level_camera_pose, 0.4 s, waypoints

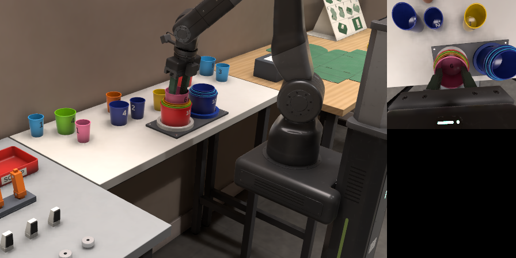R -13 567 1459, -12 99 9, 62 0 78, 43. Base. Camera 1478, 3 42 91, 100 -6 0
R497642615488599509562500578043 B500500500

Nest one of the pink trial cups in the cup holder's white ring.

R497648615488599509562500578047
